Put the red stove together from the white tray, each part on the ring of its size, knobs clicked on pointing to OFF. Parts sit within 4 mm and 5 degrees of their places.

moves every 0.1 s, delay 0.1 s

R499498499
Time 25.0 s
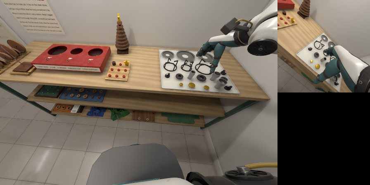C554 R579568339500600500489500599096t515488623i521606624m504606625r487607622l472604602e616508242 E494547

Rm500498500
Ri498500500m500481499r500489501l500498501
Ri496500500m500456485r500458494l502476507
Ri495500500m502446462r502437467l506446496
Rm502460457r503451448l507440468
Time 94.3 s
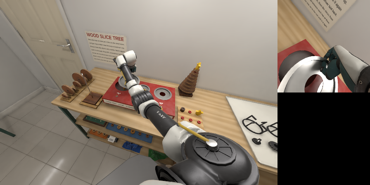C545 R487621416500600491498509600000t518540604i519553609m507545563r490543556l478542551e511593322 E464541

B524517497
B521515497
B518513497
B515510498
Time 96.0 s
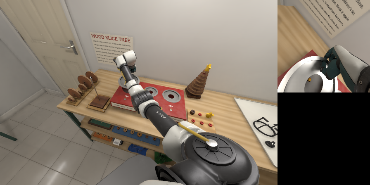C545 R487621416500600491498509600000t518540604i519553609m507545563r490543556l478542551e511593322 E464541

R512530501502500500500
R512541501
R507535500
R503525499501500500500
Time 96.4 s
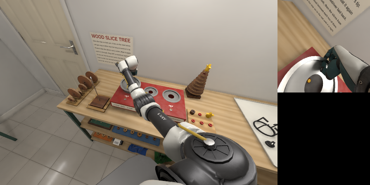C545 R490630417500600493498507600000t518540604i519553609m507545563r490543556l478542551e514598321 E464541

R501517498
hold
R500502498
R500499498
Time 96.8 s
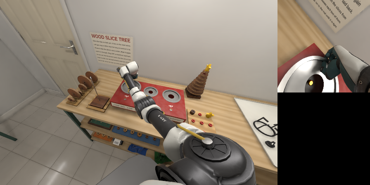C545 R491638417500600494498506600000t518540604i519553609m507545563r490543556l478542551e515601319 E464541

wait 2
Rt502510495i503486489
Rt500501500i500499500
Rt500498500i500502500
Rt500495500i500504500
R500499498t500489501i499513499m500499503r500499502l500499501
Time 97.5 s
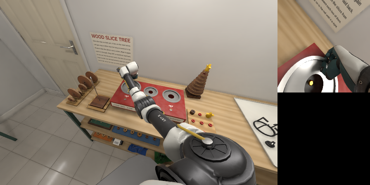C545 R491639417500600493498507600000t518540604i519554609m507545563r490543556l478542551e515600320 E464541

Rt499479501i498520498m500500506r501497503l500500503
Rt498479501i497520498m500500506r500499505l501498505
Rt499491501i497514498m500500506r500499503l501499503
Rt500501501m500499505r500500502l501498503
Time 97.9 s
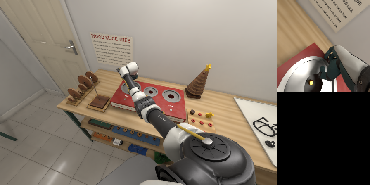C545 R491639417500600493498507600023t517521605i517573607m507544568r490541559l478541554e515601320 E464541

Rt500504500i499502500m500499504r500501504l501499503
Ri499499501r500501504
Rt500502500i500495502r500500502l500500502
Ri500494502r500499501
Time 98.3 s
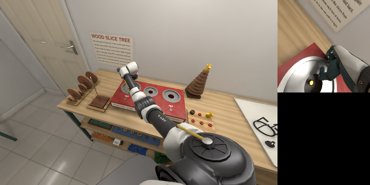C545 R491639417500600493498507600024t517522606i516579606m507543574r490542564l479539558e515601320 E464541

Ri500494501r500499501l500500501
Ri500495501
Rr500500501
hold
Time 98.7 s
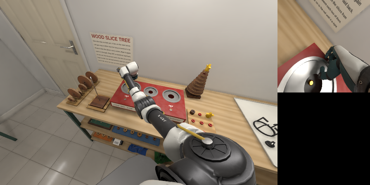C545 R491639417500600494498506600019t517523606i517572607m507543574r490541565l479539559e515600320 E464541

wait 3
R500498497
R500497495
R500496494i500501500
hold
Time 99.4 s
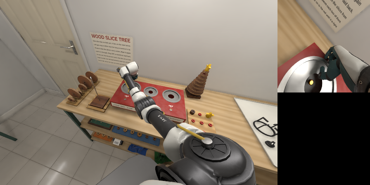C545 R491639417500600493498507600019t517523606i517570608m507543574r490541566l479539560e515601319 E464541

R500492497
R500487498
R500479498
R500474499
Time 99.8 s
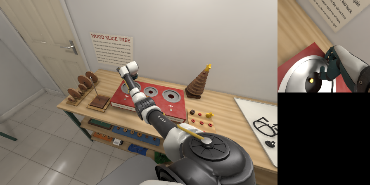C545 R491637416500600493498507600019t517523606i517571608m507543574r490541566l479539560e515602319 E464541

R500477499
R500485499
hold
hold
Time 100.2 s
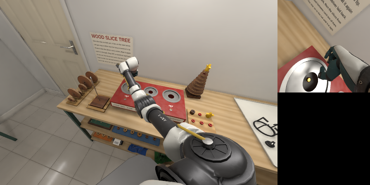C545 R491630416500600494498506600019t517523606i517571608m507543574r490541566l479539560e515600320 E464541

hold
Rt500499501i500501502m500500501
R500498498t501494509i500508511m499501512
Rt501483517i501521517m498513534
Rt501472515i504529512m499542546
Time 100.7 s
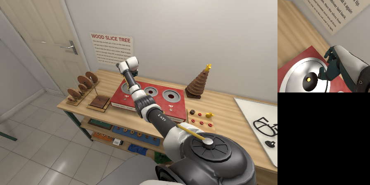C545 R491629416500600493498507600026t517519613i516577616m506543582r490541566l479539560e515600320 E464541

Rt499473507i507523504m501555535
Rt498484501m502546516
Rt498492498i503504499m501526502
Ri501501500
